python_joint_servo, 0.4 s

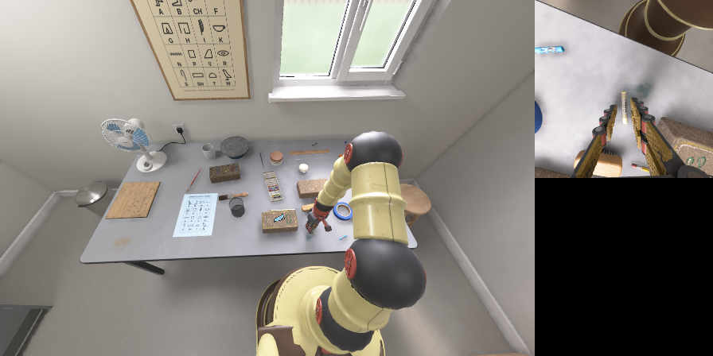R joints 12 18 49 104 0 10 -35, 421 -84 24, -1 0 -100, -39 92 0, 28. Torso joints 249. Base. Head -3 53. Camera 52 187 992, 60 -3 -80, -5 -100 0
arm.servo_j([0.212, 0.306, 0.853, 1.819, -0.005, 0.166, -0.607])
arm.gripper.move(0.028)
torso.move(0.249)
base.move(0.000, 0.000, 0.000)
head.move(-0.050, 0.921)

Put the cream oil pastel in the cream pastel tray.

arm.servo_j([0.215, 0.311, 0.856, 1.817, 0.022, 0.160, -0.635])
arm.gripper.move(0.007)
